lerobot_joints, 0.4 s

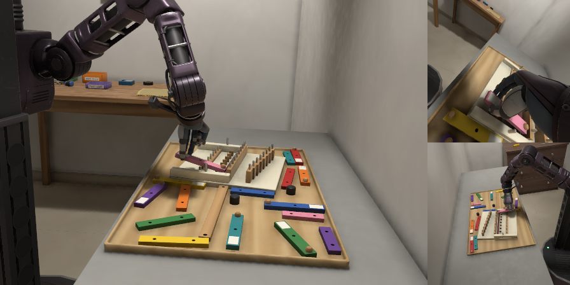R joints 7 129 -117 97 -132 -69 -146, 30 -520 72, -2 13 -99, 100 8 -1, 19, tips 12 22 104, 20 54 105, 5 54 106, -9 34 50, -18 35 43. Torso joints 542. Base. Camera -951 -922 401, 91 31 -27, 33 -94 4
{"j1.pos": 6.5, "j2.pos": 129.2, "j3.pos": -117.3, "j4.pos": 97.4, "j5.pos": -131.5, "j6.pos": -68.6, "j7.pos": -145.6, "grip.pos": 23, "thumb_x.pos": 12.2, "thumb_y.pos": 22.4, "thumb_z.pos": 104.5, "index_x.pos": 19.7, "index_y.pos": 53.6, "index_z.pos": 105.0, "middle_x.pos": 5.2, "middle_y.pos": 53.9, "middle_z.pos": 106.1, "ring_x.pos": -8.6, "ring_y.pos": 34.1, "ring_z.pos": 49.7, "little_x.pos": -18.4, "little_y.pos": 35.0, "little_z.pos": 42.8, "t1.pos": 541.6, "forward.pos": 0.0, "left.pos": 0.0, "turn_left.pos": 0.0}

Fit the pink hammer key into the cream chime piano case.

{"j1.pos": 7.0, "j2.pos": 128.4, "j3.pos": -117.5, "j4.pos": 97.4, "j5.pos": -131.1, "j6.pos": -67.8, "j7.pos": -146.2, "grip.pos": 5, "thumb_x.pos": 13.4, "thumb_y.pos": 33.6, "thumb_z.pos": 101.8, "index_x.pos": 19.0, "index_y.pos": 48.3, "index_z.pos": 103.5, "middle_x.pos": 5.0, "middle_y.pos": 48.5, "middle_z.pos": 104.2, "ring_x.pos": -8.7, "ring_y.pos": 34.1, "ring_z.pos": 49.9, "little_x.pos": -18.1, "little_y.pos": 35.0, "little_z.pos": 42.7, "t1.pos": 541.6, "forward.pos": -0.1, "left.pos": -0.1, "turn_left.pos": 0.0}
